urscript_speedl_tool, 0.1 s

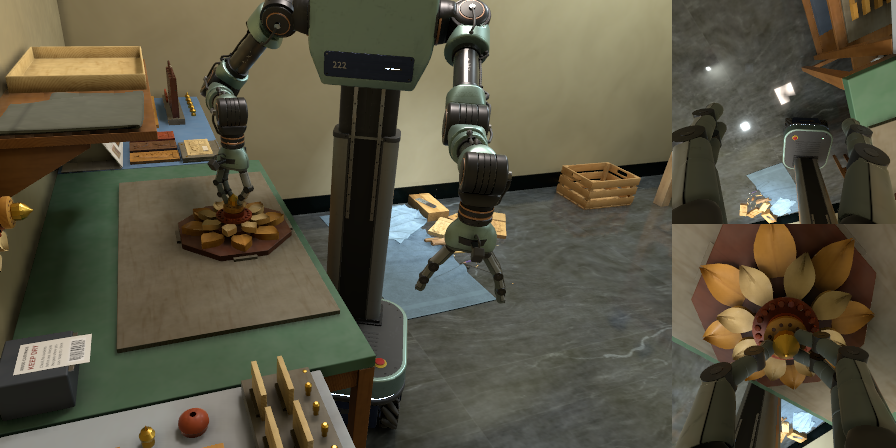R -238 607 1269, 0 100 0, -87 0 50, 19, tips 0 -18 145, 12 19 147, -12 17 146. L 266 559 824, 0 100 0, -99 0 13, 126, tips 0 75 145, 12 -74 147, -12 -74 147. Base. Camera 720, 2 47 88, 100 -5 0

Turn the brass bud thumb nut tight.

speedl(in_tool([0.000, 0.000, 0.000, 0.01, 0.00, 1.47]), a=5) # right
rq_move(247) # right
set_thumb([0.000, 0.000, 0.000]) # right
set_index([0.000, -0.013, -0.004]) # right
set_middle([0.000, 0.000, 0.000]) # right
speedl(in_tool([0.000, 0.000, 0.000, 0.00, 0.00, 0.00]), a=5) # left
rq_move(0) # left
set_thumb([0.000, 0.000, 0.000]) # left
set_index([0.000, 0.000, 0.000]) # left
set_middle([0.000, 0.000, 0.000]) # left
set_base([0.000, 0.000, 0.00])
